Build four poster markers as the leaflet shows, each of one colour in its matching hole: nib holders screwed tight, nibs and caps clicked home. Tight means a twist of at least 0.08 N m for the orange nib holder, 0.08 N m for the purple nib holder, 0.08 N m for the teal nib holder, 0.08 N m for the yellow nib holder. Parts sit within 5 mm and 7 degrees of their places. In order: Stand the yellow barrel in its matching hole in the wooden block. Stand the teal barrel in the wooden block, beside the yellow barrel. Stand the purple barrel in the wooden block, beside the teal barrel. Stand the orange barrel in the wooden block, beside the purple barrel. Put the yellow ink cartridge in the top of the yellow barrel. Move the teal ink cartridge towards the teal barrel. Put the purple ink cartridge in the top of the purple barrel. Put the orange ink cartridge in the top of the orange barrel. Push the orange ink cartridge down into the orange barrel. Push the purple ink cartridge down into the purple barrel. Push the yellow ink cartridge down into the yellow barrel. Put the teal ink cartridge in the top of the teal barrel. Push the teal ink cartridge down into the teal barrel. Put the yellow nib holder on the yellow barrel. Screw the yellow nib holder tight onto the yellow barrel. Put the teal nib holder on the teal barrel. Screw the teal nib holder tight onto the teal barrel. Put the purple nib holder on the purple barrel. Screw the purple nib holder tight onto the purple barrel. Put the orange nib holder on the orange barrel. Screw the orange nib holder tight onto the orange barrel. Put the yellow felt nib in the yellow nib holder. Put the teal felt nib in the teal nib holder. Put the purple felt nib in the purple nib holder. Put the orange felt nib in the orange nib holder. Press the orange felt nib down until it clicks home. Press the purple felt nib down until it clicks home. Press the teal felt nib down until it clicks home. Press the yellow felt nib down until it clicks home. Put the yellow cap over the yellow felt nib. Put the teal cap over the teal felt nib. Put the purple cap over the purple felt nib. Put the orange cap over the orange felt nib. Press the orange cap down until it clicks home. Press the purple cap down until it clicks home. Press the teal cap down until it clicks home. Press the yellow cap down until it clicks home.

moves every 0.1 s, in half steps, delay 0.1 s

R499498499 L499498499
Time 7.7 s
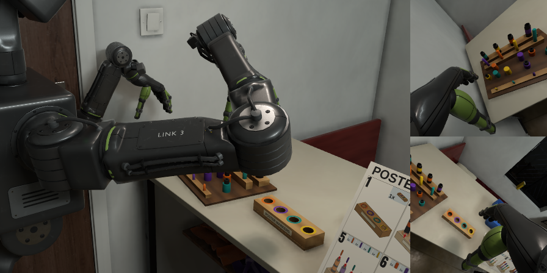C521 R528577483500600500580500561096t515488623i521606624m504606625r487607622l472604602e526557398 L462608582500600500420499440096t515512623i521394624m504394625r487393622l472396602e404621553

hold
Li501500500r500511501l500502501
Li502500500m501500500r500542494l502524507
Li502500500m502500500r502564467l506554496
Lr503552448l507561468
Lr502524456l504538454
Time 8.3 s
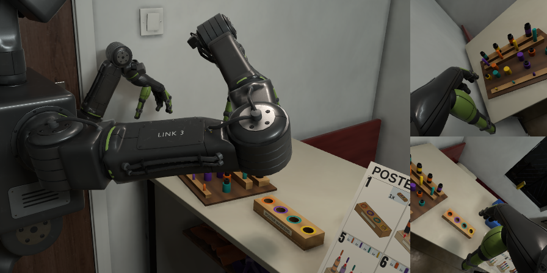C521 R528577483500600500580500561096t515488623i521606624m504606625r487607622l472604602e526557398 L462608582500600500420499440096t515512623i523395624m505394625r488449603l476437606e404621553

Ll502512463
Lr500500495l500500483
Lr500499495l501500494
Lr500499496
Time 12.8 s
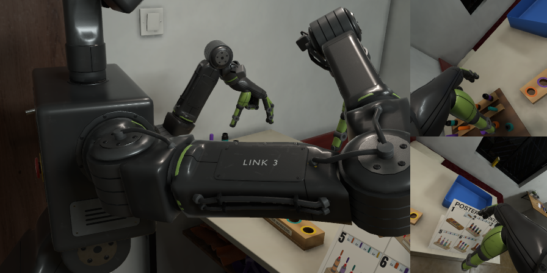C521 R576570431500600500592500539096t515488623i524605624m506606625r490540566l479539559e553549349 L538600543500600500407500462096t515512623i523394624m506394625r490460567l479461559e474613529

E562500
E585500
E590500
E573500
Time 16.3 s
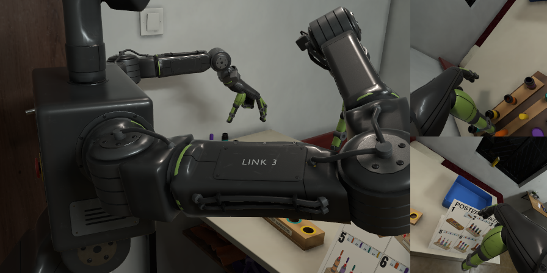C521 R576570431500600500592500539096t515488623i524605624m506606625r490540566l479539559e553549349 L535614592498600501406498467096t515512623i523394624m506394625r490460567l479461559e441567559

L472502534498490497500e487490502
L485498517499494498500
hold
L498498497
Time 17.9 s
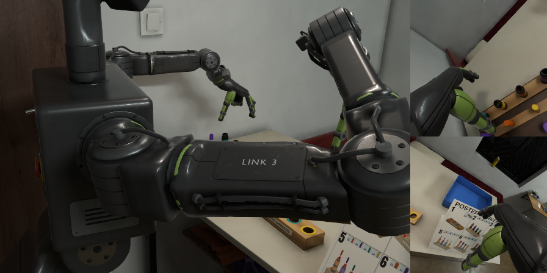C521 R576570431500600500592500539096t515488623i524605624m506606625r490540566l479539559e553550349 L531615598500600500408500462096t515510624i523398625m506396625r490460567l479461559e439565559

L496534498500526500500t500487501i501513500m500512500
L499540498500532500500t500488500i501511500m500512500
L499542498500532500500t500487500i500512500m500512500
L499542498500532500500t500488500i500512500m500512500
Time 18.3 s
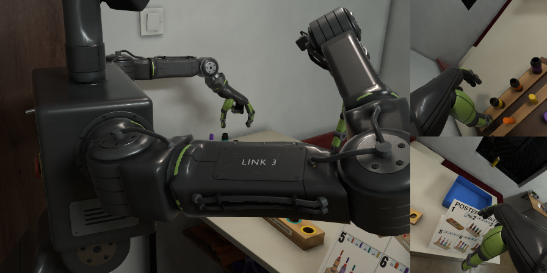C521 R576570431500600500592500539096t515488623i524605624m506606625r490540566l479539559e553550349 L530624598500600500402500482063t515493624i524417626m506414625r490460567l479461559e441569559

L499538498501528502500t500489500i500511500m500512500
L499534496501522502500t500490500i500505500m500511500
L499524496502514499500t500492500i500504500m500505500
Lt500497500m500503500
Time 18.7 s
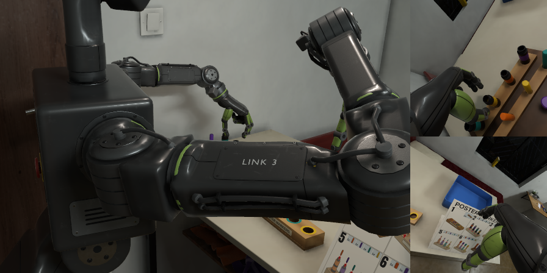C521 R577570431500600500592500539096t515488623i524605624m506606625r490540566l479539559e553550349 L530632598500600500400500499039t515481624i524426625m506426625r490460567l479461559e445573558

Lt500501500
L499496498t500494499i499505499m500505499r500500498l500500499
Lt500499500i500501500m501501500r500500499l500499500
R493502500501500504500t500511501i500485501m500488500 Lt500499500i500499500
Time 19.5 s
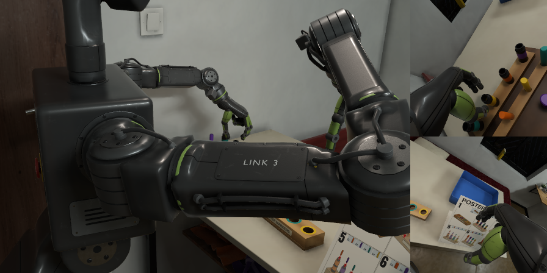C521 R570574433484599501592515537072t515503625i524588625m506591625r490540566l479539559e554551351 L530632598500600500400500499036t515478624i524428625m506428625r490460566l478461560e446573558

R459526504503504537500t500512500i500488500m500488500 L501496497
R456522503503504537500t500511500i500488500m500488500
R456520503501504538500t500510500i500495500m500488500
R456516503501504538500t500509500i500495500m500495500
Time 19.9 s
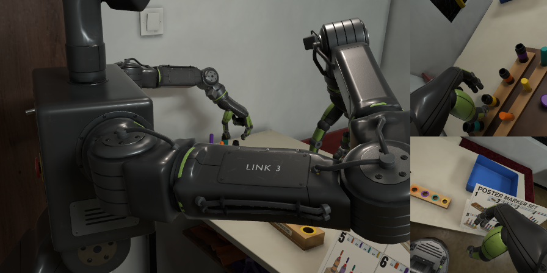C521 R560579434458590503586539534043t515517624i524574626m506575625r490540566l479539559e555555352 L530632598500600500400500499036t515478624i524428625m506428625r490460566l478461560e446573558

R456514503501506538500t500503500i500497500m500495500
R455510502499506537500t500503500
R456510499499504537500t500503499i500497499m500496499r500500499
R456506499499504537500t501513497i499493498m500493498r500500497l500500498
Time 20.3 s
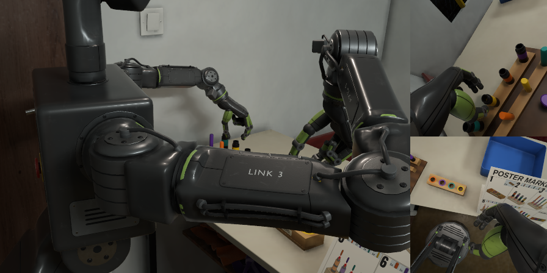C521 R549581435434575505573561531033t515522624i524570625m506571625r490540566l479539559e555558353 L530632598500600500400500499036t515478624i524428625m506428625r490460566l478461560e446573558

R457504498496504537500t500501500i500501500m501500500r500500499l500500501
R460500498496504537500i500502501m500502501r500500501l500500501
R459500497496504537500
R459498497496504537500
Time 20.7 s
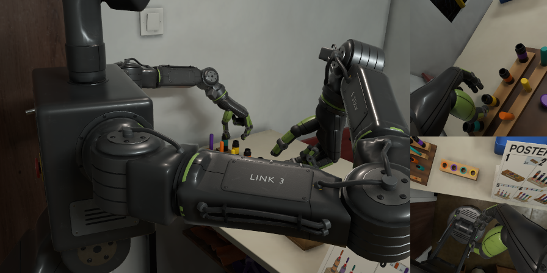C521 R540581435416555506554580526031t515524624i523570625m506570625r490540566l479539560e556562354 L530632598500600500400500499036t515478624i524428625m506428625r490460566l478461560e446573558

R461496495493504536500e501510502
R465492495493504536500
R465490495493504536500
R467490494490504536500
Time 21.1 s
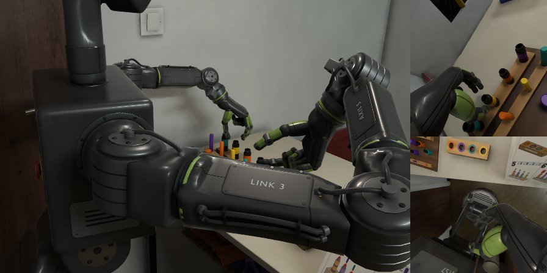C521 R531579435405530506531593520032t515523624i523570626m506571625r490540566l479539560e556565354 L530632598500600500400500499036t515478624i524428625m506428625r490460566l478461560e446573558

R468490493490504536500
R471488493490502536500
R471488493490502536500
R473488492489502537500
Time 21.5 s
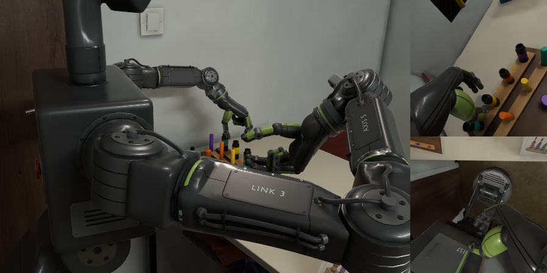C521 R525576434400505507506599512032t515523624i523570626m506571625r490540566l479539560e555569354 L530632598500600500400500499036t515478624i524428625m506428625r490460566l478461560e446573558

R476486492488500535500
R480486492488500535500
R480486492488500535500
R482486491485500535500e497512499
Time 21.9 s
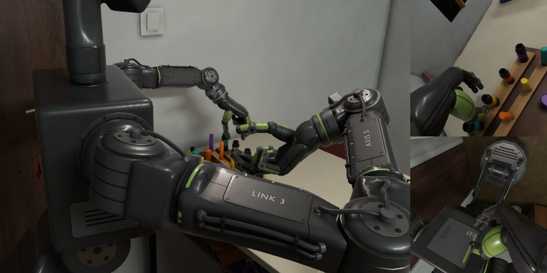C521 R520572433403479509479598503032t515523624i523570626m506571625r490540566l479539560e555574354 L530632598500600500400500499036t515478624i524428625m506428625r490460566l478461560e446573558

R482486491485498535500
R484486491486498533500
R487488492486498533500
R489486491484498533500
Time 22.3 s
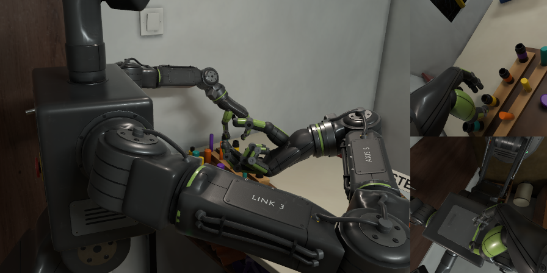C521 R517568432411456511455589492032t515523624i523570626m506571625r490540566l479539560e554577354 L530632598499600499400499499036t515478624i524428625m506428625r490460566l478461560e446573558

R492488491484496533500
R493490493484496533500
R493490493484496533500e496512498
R494490492484494533500
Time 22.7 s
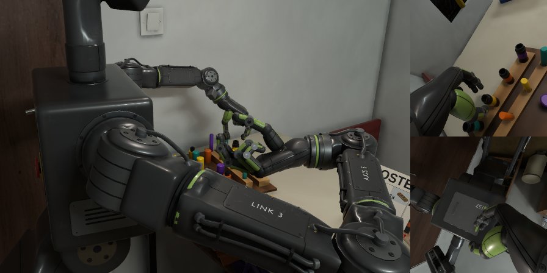C521 R516565431424437516435574479032t515523624i523570626m506571625r490540566l479539560e553581353 L530632598500600500400500499036t515478624i524428625m506428625r490460566l478461560e446573558

R497492492484494533500
R495494493484492533500
R497494495483492531500
R498494494483490531500
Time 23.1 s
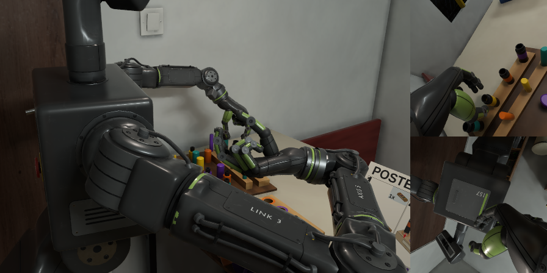C521 R516563430440423521421552467032t515523624i523570626m506571625r490540566l479539560e551585352 L530632598500600500400500499036t515478624i524428625m506428625r490460566l478461560e446573558

R501496494484490533500
R499498496488492525500
hold
hold
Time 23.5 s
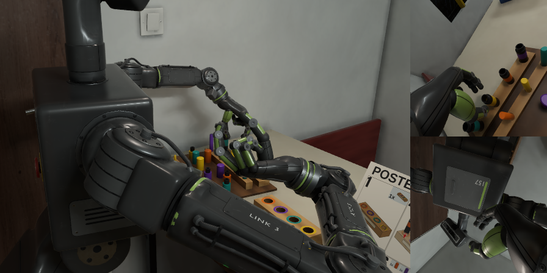C521 R517563430452416526416535459032t515523624i523570626m506571625r490540566l479539560e550589352 L530632598500600500400500499036t515478624i524428625m506428625r490460566l478461560e446573558

R498498497500500500500
hold
R499498496497498507500
R498496494491494518500
R498498494486490529500e494512499
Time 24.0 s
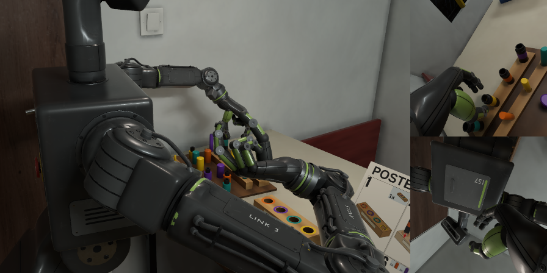C521 R517562430457414528415528456032t515523624i523570626m506571625r490540566l479539560e549590351 L530632598500600500400500499036t515478624i524428625m506428625r490460566l478461560e446573558

R499500496484488533500
R501502497485488532500
R502502499485486532500
R503502501485486532500
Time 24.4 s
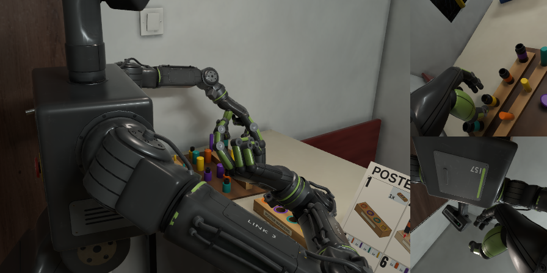C521 R518562430476410535416502446032t515523624i523570626m506571625r490540566l479539560e548594351 L530632598500600500400500499036t515478624i524428625m506428625r490460566l478461560e446573558

R504502502487486531500
R506504501487486531500
R506506501488486532500e493516505
R504506502488486532500
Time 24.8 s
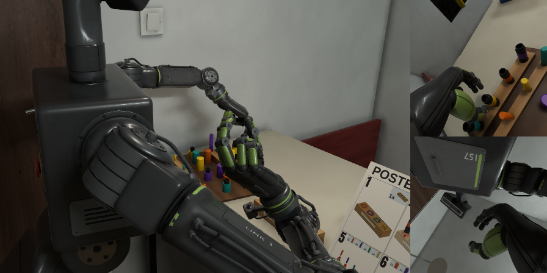C521 R520564431493410543425477438032t515523624i523570626m506571625r490540566l479539560e546598351 L530632598500600500400500499036t515478624i524428625m506428625r490460566l478461560e446573558

R505506504491484533500
R508508504491484533500
R509508506491486533500
R507508507493486532500
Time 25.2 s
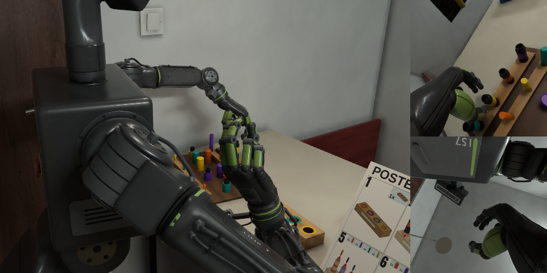C521 R523565433510414550441455433032t515523624i523570626m506571625r490540566l479539560e543602352 L530632598500600500400500499036t515478624i524428625m506428625r490460566l478461560e446573558

R508510509494484533500
R511512509495486535500e493518514
R512512511495486535500
R513512513496486534500
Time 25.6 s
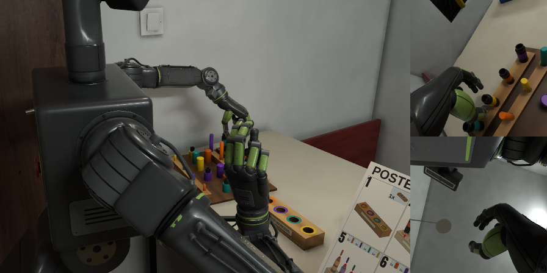C521 R526568436525421555462439430032t515523624i523570626m506571625r490540566l479539560e542607355 L530632598500600500400500499036t515478624i524428625m506428625r490460566l478461560e446573558

R515514514496486534500
R516516516496488534500
R517518518498488536500
R518520519500488536500
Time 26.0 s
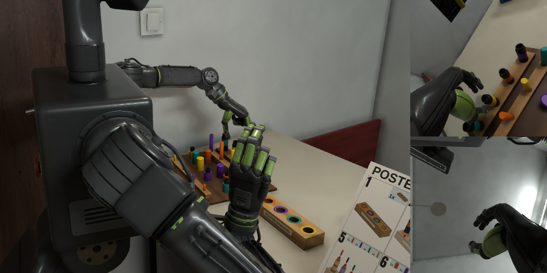C521 R530572440539430560486431429032t515523624i523570626m506571625r490540566l479539560e538612358 L530632598500600500400500499036t515478624i524428625m506428625r490460566l478461560e446573558

R518522519500490536500
R517524522500492536500
R519526524500490536500
R520526525500492536500e469534519
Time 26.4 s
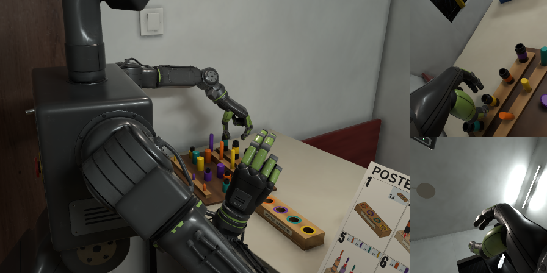C521 R535578446551442564511431429032t515523624i523570626m506571625r490540566l479539560e534618363 L530632598500600500400500499036t515478624i524428625m506428625r490460566l478461560e446573558

R520528525500492536500
R518532526500494536500
R517532529500494536500
R517534532501494538500
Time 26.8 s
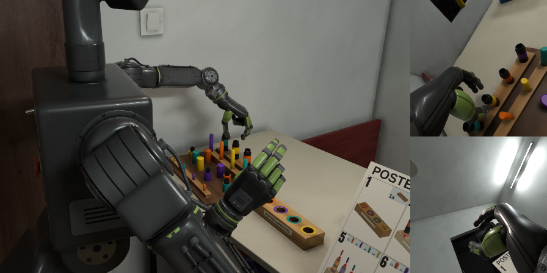C521 R540586453561457567532437430032t515523624i523570626m506571625r490540566l479539560e528624368 L530632598500600500400500499036t515478624i524428625m506428625r490460566l478461560e446573558

R516536530501496538500
R514538531501496538500
R514538531501496538500e479518536
R511538534501498538500e480516538
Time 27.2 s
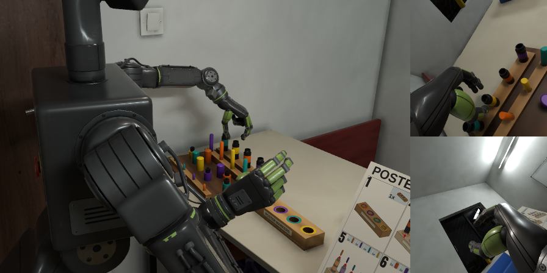C521 R543595460568475568551450430032t515523624i523570626m506571625r490540566l479539560e523629375 L530632598500600500400500499036t515478624i524428625m506428625r490460566l478461560e446573558

R509540535501498538500
R506540534501498538500
R504542534500498536500
R501542533500498536500
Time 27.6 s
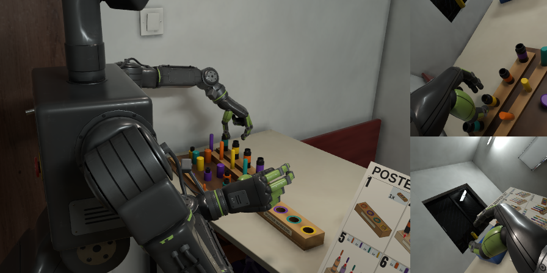C521 R545605469572494569564467431032t515523624i523570626m506571625r490540566l479539560e516633382 L530632598500600500400500499036t515478624i524428625m506428625r490460566l478461560e446573558

R499542534500500539500
R495542535500500539500e470510542
R492540534499498537500
R489540534499498537500
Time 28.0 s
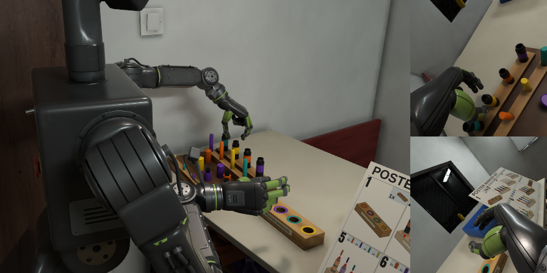C521 R545615477570514570571486431032t515523624i523570626m506571625r490540566l479539560e510635391 L530632598500600500400500499036t515478624i524428625m506428625r490460566l478461560e446573558

R486540533500500536500e470502542
R488546525500500529500
R493556512
R497566499
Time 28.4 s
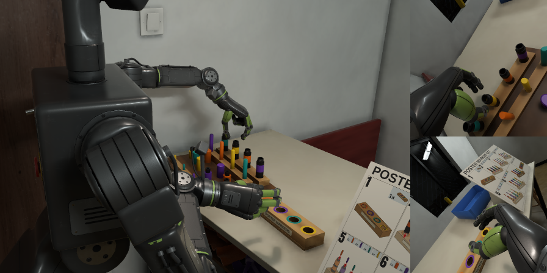C521 R542626483566528570573500431032t515523624i523570626m506571625r490540566l479539560e504636396 L530632599500600499400500499036t515478624i524428625m506428625r490460566l478461560e446573558

R499568496
R499552496
R498522497
hold
